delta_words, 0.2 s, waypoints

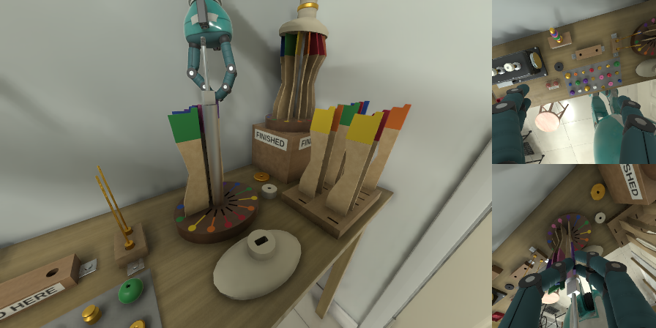R -63 24 370, 7 98 -20, 100 -7 1, 0, tips 0 -8 145, 12 7 146, -12 7 146. L -380 -72 24, 0 100 1, 95 0 33, 126, tips 0 75 145, 12 -74 147, -12 -74 147. Base. Head -19 27. Camera 1055, 0 45 89, 100 0 0

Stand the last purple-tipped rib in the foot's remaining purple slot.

R down 5 open 1t500519489i500485493m500484492 L right 0 tipnear 1 B500501500 E500499
